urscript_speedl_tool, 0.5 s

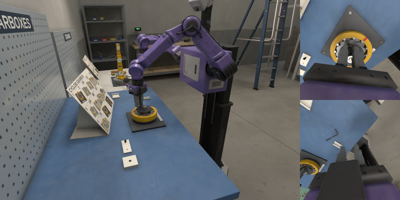R -53 312 1280, 0 100 0, 47 0 88, 26. L -78 417 878, 0 100 0, 73 0 69, 17. Base. Camera 514, -1 41 91, 100 3 0

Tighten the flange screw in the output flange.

speedl(in_tool([0.000, 0.000, 0.000, 0.00, 0.00, 0.00]), a=5) # right
rq_move(185) # right
speedl(in_tool([-0.001, 0.001, 0.006, 0.00, 0.00, -0.01]), a=5) # left
rq_move(208) # left
set_base([0.000, 0.000, 0.000])
